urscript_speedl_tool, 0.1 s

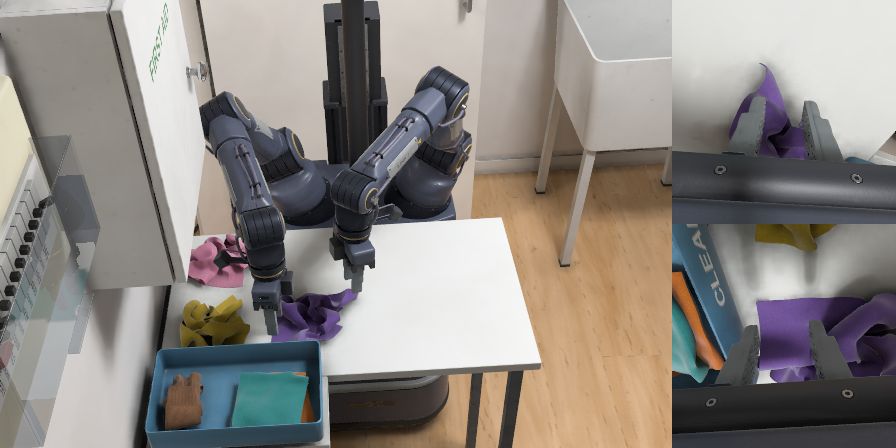R -182 1228 1111, 1 100 -10, 9 9 99, 42. L -27 1212 1197, -5 100 -4, 35 -2 -94, 31. Base. Camera 2169, -3 66 75, 100 5 0

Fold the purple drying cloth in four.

speedl(in_tool([0.004, 0.000, 0.026, -0.11, 0.01, 0.00]), a=5) # right
rq_move(158) # right
speedl(in_tool([-0.007, -0.021, 0.040, 0.04, 0.13, -0.75]), a=5) # left
rq_move(182) # left
set_base([0.000, 0.000, 0.00])
